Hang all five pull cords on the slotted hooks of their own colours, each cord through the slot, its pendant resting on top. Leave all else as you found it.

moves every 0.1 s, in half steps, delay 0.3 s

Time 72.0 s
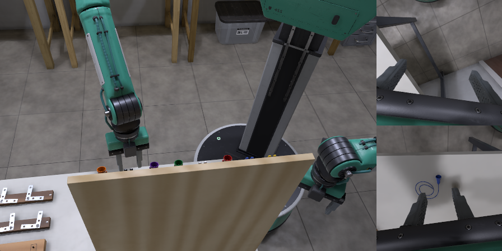C550 R471713388502599486596502527044e444596464 L592703360500600501590500456110e683654381

hold
hold
R500502500499500501496
R501510499500500500487
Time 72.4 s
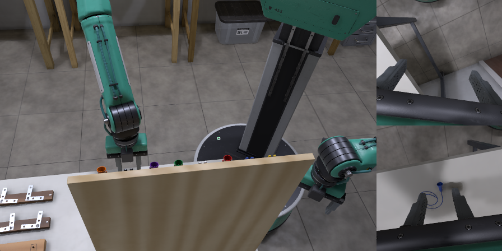C550 R470716389502600491599500515044e445599460 L592702361500600501590500456110e683654381

R503528500500498500500
R503542500
R503548500
R503546500
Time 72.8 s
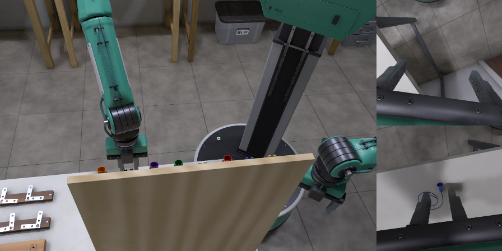C550 R470718389502600491599500515031e446600460 L592702361500600501590500456110e683654381

R501530501e512520484
R501514501
hold
hold
